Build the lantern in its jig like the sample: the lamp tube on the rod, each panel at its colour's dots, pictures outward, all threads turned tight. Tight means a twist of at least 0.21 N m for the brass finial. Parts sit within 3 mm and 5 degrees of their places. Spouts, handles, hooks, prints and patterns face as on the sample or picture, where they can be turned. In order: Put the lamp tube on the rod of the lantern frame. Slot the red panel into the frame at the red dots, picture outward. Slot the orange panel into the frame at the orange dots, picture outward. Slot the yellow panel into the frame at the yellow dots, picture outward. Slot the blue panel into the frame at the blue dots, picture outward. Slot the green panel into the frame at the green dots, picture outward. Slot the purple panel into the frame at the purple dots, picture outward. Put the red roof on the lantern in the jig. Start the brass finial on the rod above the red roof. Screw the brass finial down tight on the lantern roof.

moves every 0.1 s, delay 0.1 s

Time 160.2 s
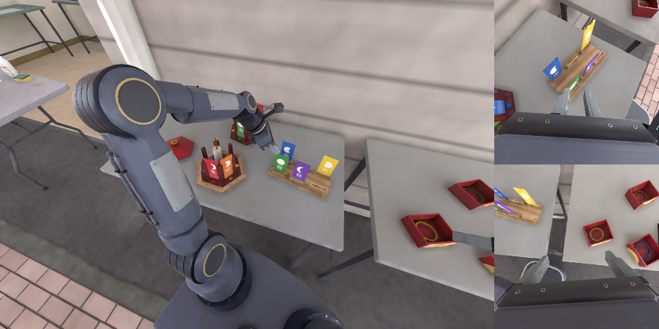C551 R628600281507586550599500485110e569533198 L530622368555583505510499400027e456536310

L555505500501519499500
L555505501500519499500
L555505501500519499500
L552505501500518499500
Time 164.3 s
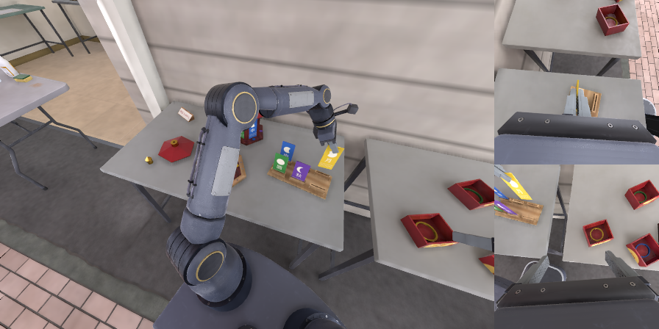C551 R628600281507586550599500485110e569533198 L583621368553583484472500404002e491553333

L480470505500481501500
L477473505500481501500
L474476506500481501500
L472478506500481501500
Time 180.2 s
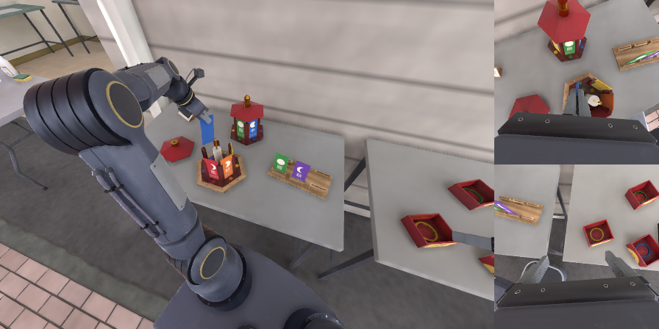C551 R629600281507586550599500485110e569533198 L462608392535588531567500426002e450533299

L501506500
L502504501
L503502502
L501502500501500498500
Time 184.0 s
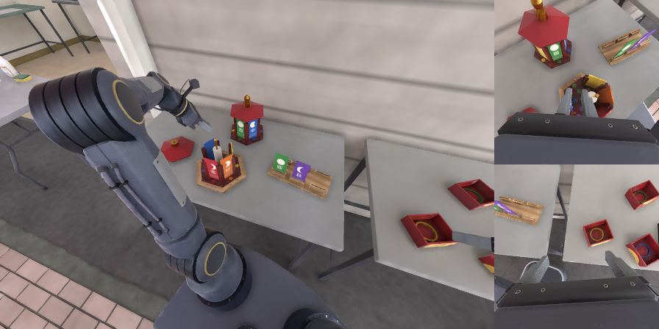C551 R629600281507586550599500485110e569533198 L464610388550582527547500412018e449534301

L545480490500520500500
L550494489500520501500
L550505489500519500500
L549512489500519500500
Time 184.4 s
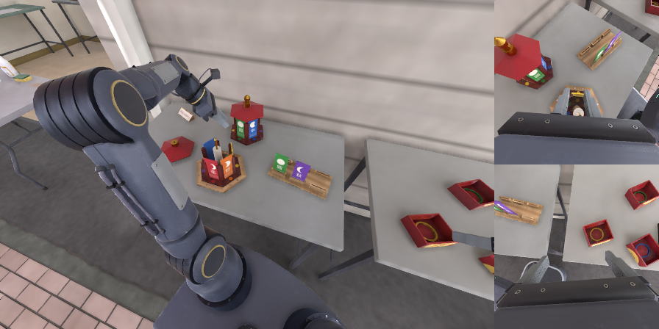C551 R628600281507586550599500485110e569533198 L485604383555583510517500401027e452534302

L548517489500520500500e520503519
L546520489500519500500
L546522489500519500500
L544524489500519500500
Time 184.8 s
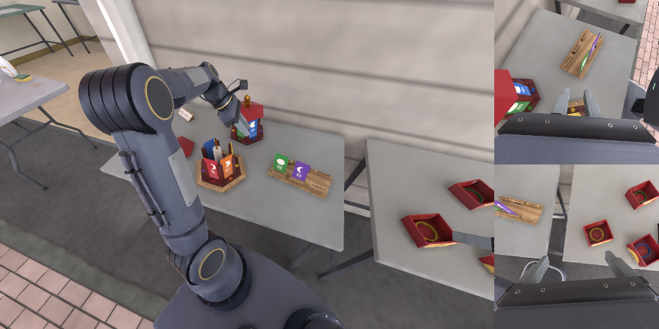C551 R628600281507586550599500485110e569533198 L505612379555583493488500401027e460536311

L543524490500519500500
L542524490500519500500
L539522491500517500500
L533519492501515500500
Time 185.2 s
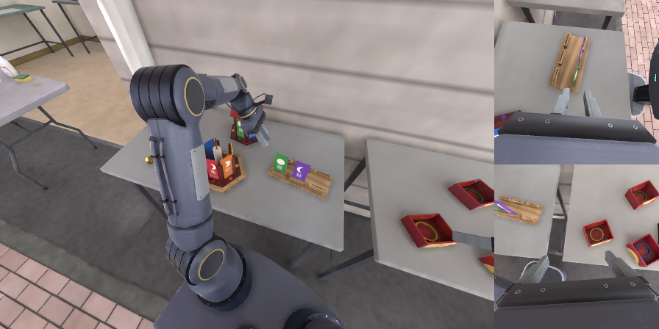C551 R628600281507586550599500485110e569533198 L523623375551583479462499407027e470540321

L524512494501511499500
L515506495500507499500
L507501497
hold
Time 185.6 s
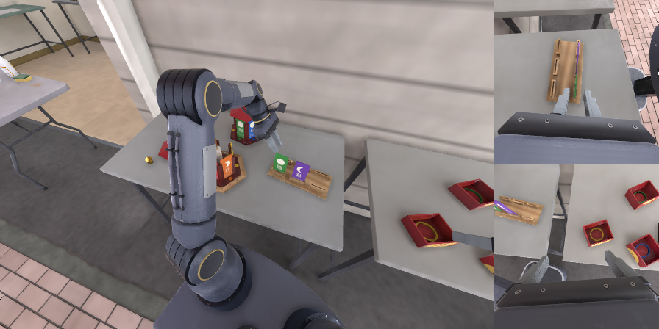C551 R628600281507586550599500485110e569533198 L530626374549583473452500412027e474542324

hold
hold
hold
L504510498
L509520495500499500489
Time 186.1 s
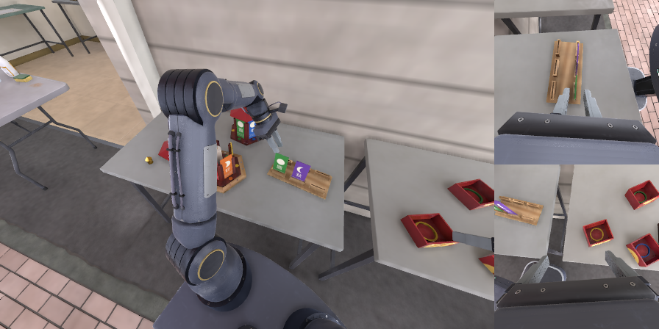C551 R628600281507586550599500485110e569533198 L531628374549583473452500412027e475543325

L512525493
L511523493e512505505
L508518495
L505512496
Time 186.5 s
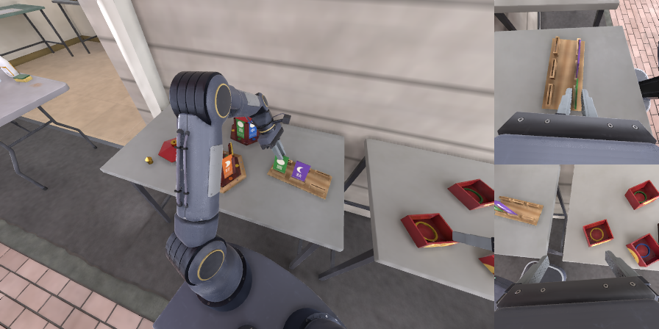C551 R628600281507586550599500485110e569533198 L535637371549583473453500412016e478545327

L502505498
L500501499
hold
L499499499500500500484
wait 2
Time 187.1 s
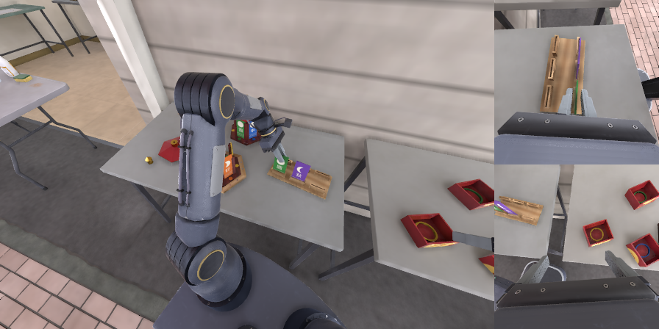C551 R628600281507586550599500485110e569533198 L536639371549583473453500412016e480546328

hold
hold
hold
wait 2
L500485500
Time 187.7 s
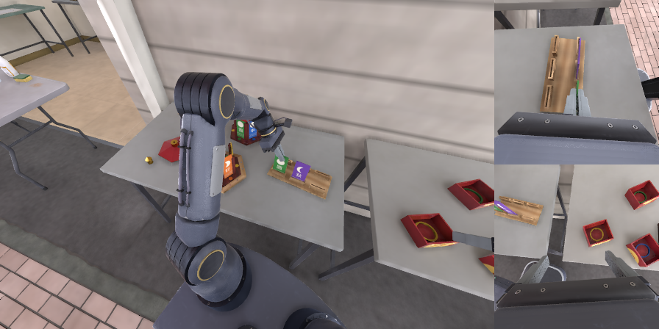C551 R628600281507586550599500485110e569533198 L536639371549583474453500412002e480546328

L500472500500499500500
L499471500501493500500
L499480501501486501500
L498483502500482501500
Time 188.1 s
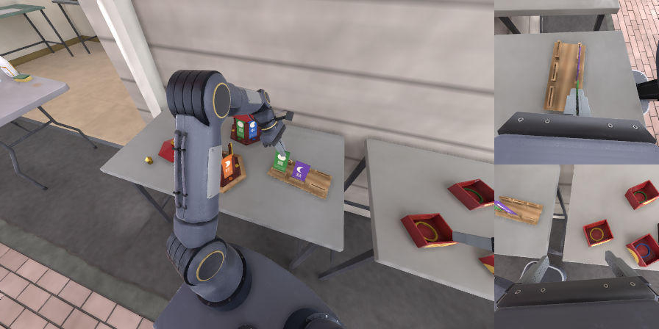C551 R628600281507586550599500485110e569533198 L536630371550583478459500409002e476541322

L498485503500483500500
L498490502500489500500
hold
L499499499500499500500
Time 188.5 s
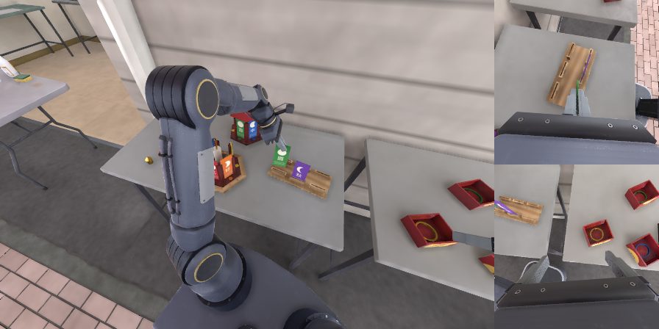C551 R628600281507586550599500485110e569533198 L536625372553584488477500403002e474538318

hold
hold
L498493502500492500500
L495487504500484501500
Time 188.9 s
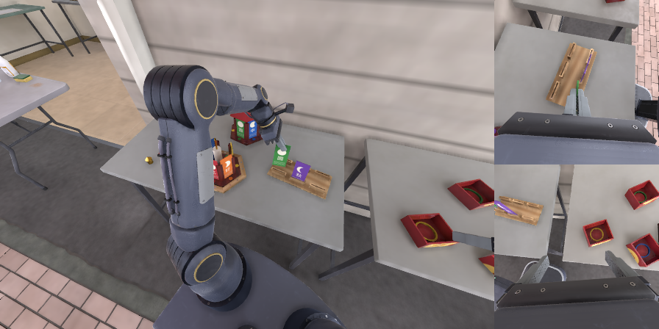C551 R628600281507586550599500485110e569533198 L536625372553584488479500402002e473538317

L493484504501481501500
L492484504501480501500
L491485505500480501500
L490486505500481500500
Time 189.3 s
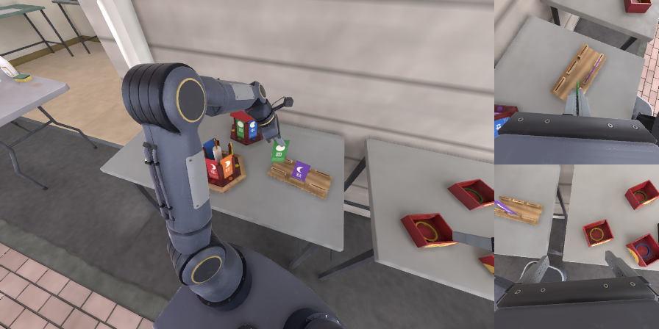C551 R628600281507586550599500485110e569533198 L533619374554584502504500400002e469535311

L488486505500480500500
L488486505500480501500
L487487506500480501500
L486488507500480501500
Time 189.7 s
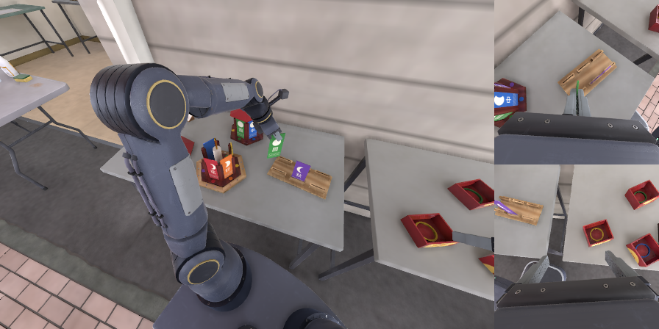C551 R628600281507586550599500485110e569533198 L528613377549585519535500406002e463532302

L485489506500480500500
L485489506500480500500e494497488
L485489506499480501500
L485490505499480501500
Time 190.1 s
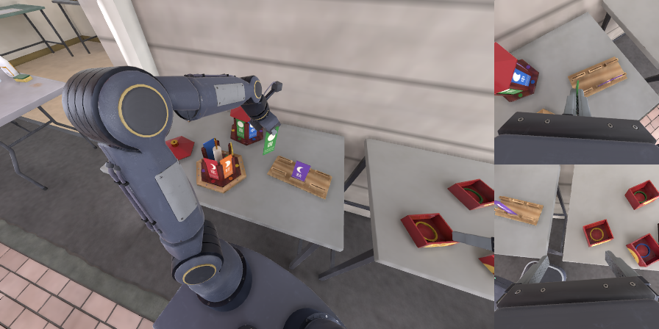C551 R629600281507586550599500485110e569533198 L522609380542585532560500420002e460531298

L483491505500480501500
L483491505500480500500
L483491506499480500500
L483492506499480500500
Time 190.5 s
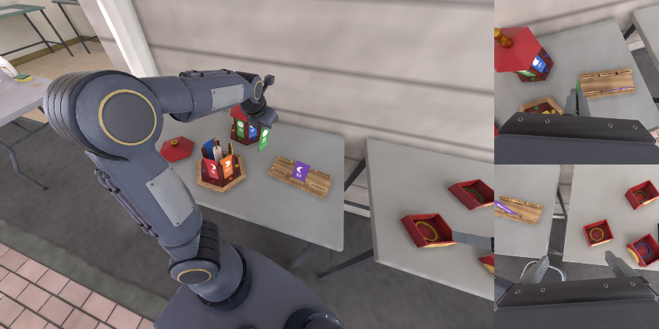C551 R628600281507586550599500485110e569533198 L516605382530586541581500441002e458531295

L483492505500480500500
L482492505500480500500
L482493505499480500500
L482494505499480501500
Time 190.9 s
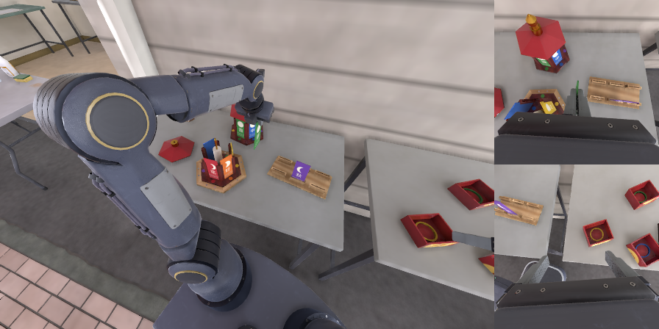C551 R628600281507586550599500485110e569533198 L509602384519586547593500463002e457531294

L482494505500480501500
L482494505500480500500e513498496
L481495504499480500500
L481495504499480500500
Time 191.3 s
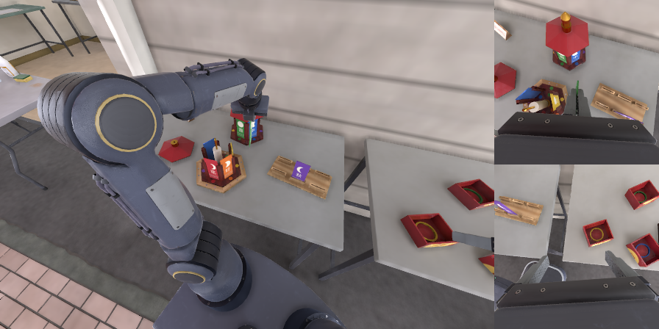C551 R628600281507586550599500485110e569533198 L501600387503587549600500495002e462530292

L481496504500480500500
L481496504500480500500
L481496504499480500500
L481497504499480500500
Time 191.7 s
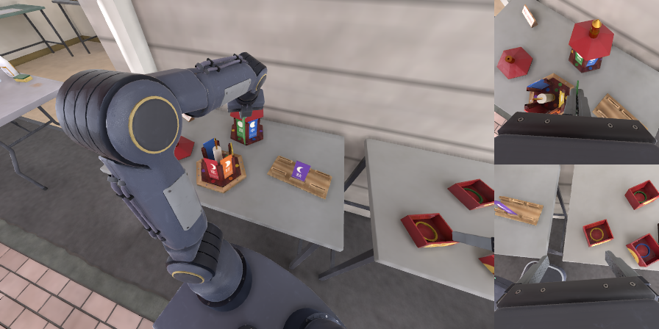C551 R628600281507586550599500485110e569533198 L493598389489587547597500523002e469529292

L481498503499480500500
L482498503500481499500
L481498503500480499500
L481499503500480500500
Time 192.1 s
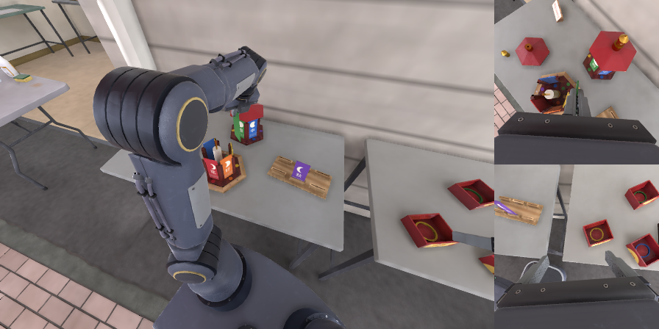C551 R628600281507586550599500485110e569533198 L486597390476588541586500550002e477530294

L482500503499481500500
L482501503499481499500
L481502503500480499500
L481502502500480500500
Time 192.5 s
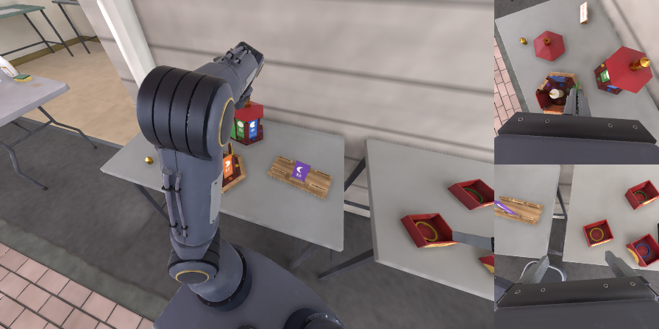C551 R628600281507586550599500485110e569533198 L479598392467589533571500570002e483531297

L483504502500480500500
L484506502500481499500
L486507502500483499500
L488506501500485499500
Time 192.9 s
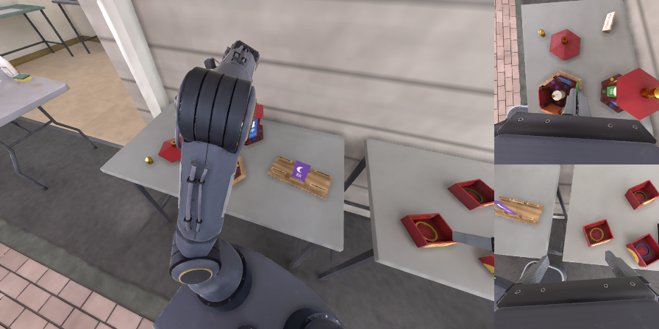C551 R628600281507586550599500485110e569533198 L472600393460589522548500588002e490535303

L492505500500489500500
L495504500500493500500
L498502499500497500500
hold
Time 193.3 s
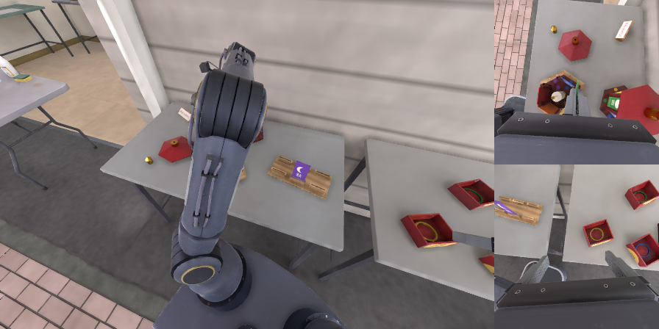C551 R628600281507586550599500485110e569533198 L469602393457589515532500595002e494537308

hold
hold
hold
L499507499500500499500
L499515500
